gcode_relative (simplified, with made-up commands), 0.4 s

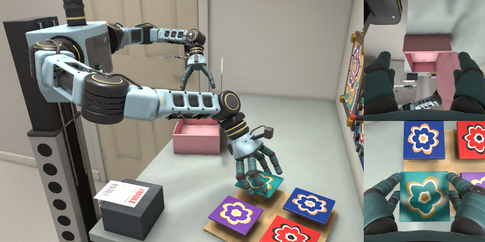R 645 -317 66, 49 -30 -82, -52 -85 0, 76, tips 19 -46 131, 19 46 131, -19 53 130, -19 -53 130. L 433 234 155, 5 -57 -82, 100 2 5, 112, tips 19 66 131, 19 -66 131, -19 -66 131, -19 66 131. Base. Camera 526 -957 517, -13 91 -40, 99 12 -5

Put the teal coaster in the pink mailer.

T1 G91 G1 X-39.5 Y23.6 Z55.0 A0.4 B0.8 C2.9 S76.2
T1 M100 (middle) 0.0 -4.8 0.1
T1 M100 (ring) 0.0 5.2 0.1
